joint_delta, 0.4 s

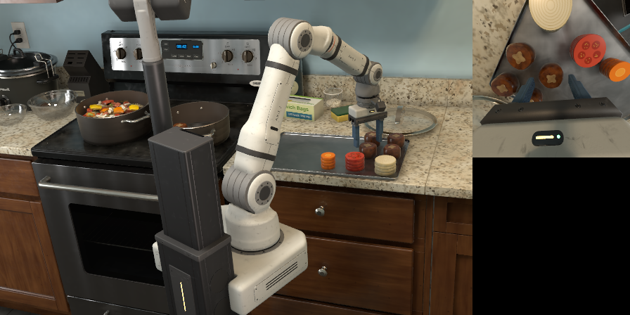R joints 3 24 102 0 54 -68, 574 -26 58, -1 1 -100, -90 43 1, 69. Torso joints 461. Base. Camera -996 -1084 923, 62 66 -43, 69 -71 -10

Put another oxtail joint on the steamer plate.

R500520519500460500500 B500500500
